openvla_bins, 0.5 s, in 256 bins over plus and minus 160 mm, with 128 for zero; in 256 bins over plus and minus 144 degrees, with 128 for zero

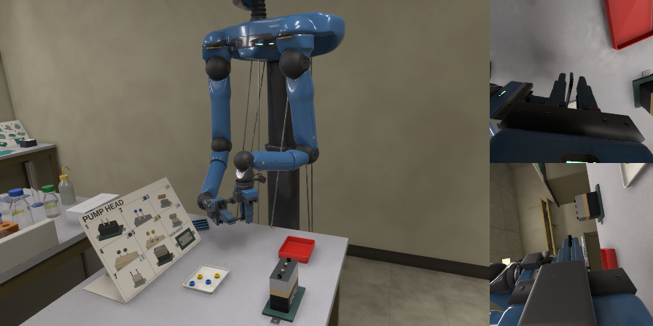R -51 210 1196, 52 20 -83, 4 96 26, 6. L 8 207 1219, 5 96 26, 51 20 -83, 24. Base. Camera 659, -4 -96 -26

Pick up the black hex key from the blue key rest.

128 128 128 128 128 128 0 128 128 128 128 128 128 0 128 128 128
